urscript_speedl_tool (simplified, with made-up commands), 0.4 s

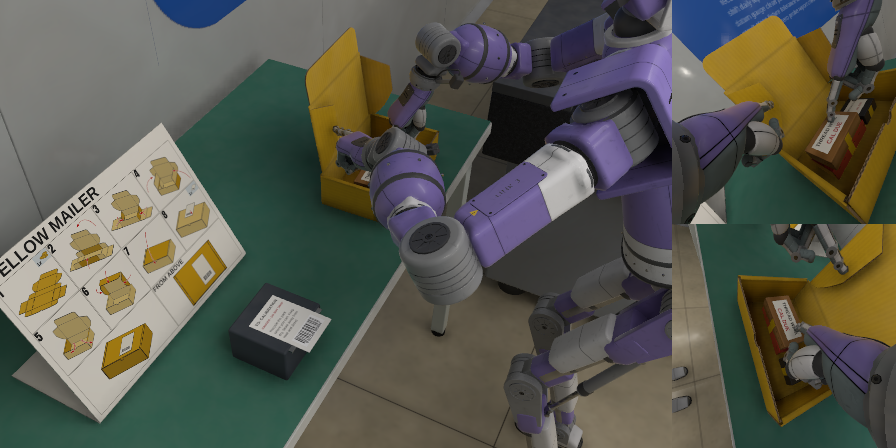R 170 945 1245, 34 94 9, -90 35 -24, 0, tips 26 84 88, 27 143 96, 5 40 64, -10 38 59. L 31 914 1105, -15 96 23, 52 28 -81, 0, tips 26 -84 87, 27 -144 96, 5 -37 67, -9 -31 64. Base. Camera 1821, 0 69 72, 100 1 0

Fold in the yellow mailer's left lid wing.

right: speedl(in_tool([0.000, 0.000, 0.000, 0.00, 0.00, 0.00]), a=5)
right: rq_move(255)
right: set_thumb([0.000, 0.000, 0.000])
right: set_index([-0.005, 0.006, -0.004])
right: set_middle([0.000, 0.000, 0.000])
right: set_ring([0.000, 0.000, 0.000])
left: speedl(in_tool([0.050, 0.141, -0.028, 0.00, 0.00, -0.01]), a=5)
left: rq_move(255)
left: set_thumb([0.000, 0.000, 0.000])
left: set_index([-0.002, -0.008, -0.012])
left: set_middle([0.000, -0.005, -0.005])
left: set_ring([0.000, -0.010, -0.011])
set_base([0.000, 0.000, 0.000])
